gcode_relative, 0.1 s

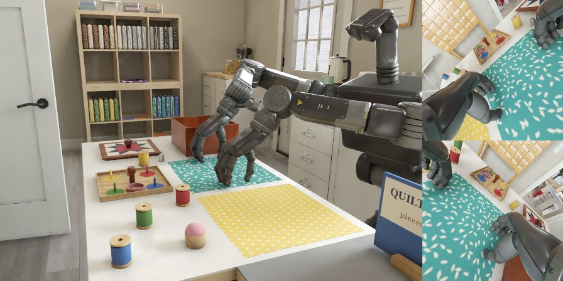R 644 -196 15, 0 0 -100, 100 -9 0, 46, tips 15 16 125, 21 77 126, 4 77 125, -12 78 122, -27 80 109. L 678 -11 15, 0 0 -100, -97 26 0, 46, tips 15 -16 124, 21 -77 125, 4 -76 125, -12 -78 122, -28 -80 109. Base. Camera 1148 654 328, -49 -83 -25, -86 51 0

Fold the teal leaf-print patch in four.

T1 G91 G1 X0.0 Y0.0 Z0.0 A0.0 B0.0 C0.0 S34.7
T2 G91 G1 X0.0 Y0.0 Z0.0 A0.0 B0.0 C0.0 S26.7
